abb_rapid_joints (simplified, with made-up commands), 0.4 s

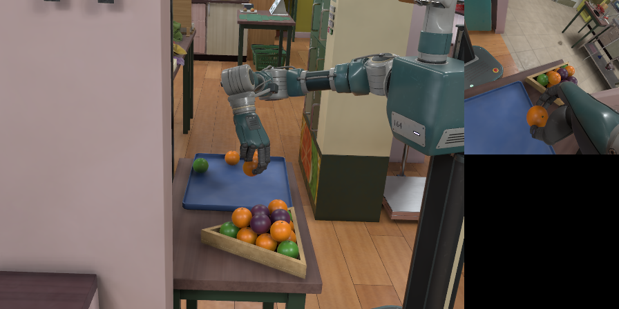R joints 70 46 -62 103 98 -89 -46, 478 -112 890, 2 -21 -98, -17 96 -21, 38, tips 15 18 124, 24 71 125, 6 72 125, -10 42 56, -22 41 51. Torso joints 596. Camera 973 1044 1419, -33 -87 -37, -94 34 3
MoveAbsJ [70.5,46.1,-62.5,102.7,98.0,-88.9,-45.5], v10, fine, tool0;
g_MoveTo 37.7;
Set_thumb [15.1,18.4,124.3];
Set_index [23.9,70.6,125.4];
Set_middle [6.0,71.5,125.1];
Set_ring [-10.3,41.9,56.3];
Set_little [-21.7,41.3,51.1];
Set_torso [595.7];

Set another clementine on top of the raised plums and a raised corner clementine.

MoveAbsJ [75.0,31.1,-64.3,93.4,94.5,-89.5,-39.8], v300, fine, tool0;
g_MoveTo 22.7;
Set_thumb [15.4,29.5,122.5];
Set_index [23.2,65.5,124.4];
Set_middle [6.2,66.6,123.9];
Set_ring [-10.2,43.7,55.4];
Set_little [-21.2,41.3,51.0];
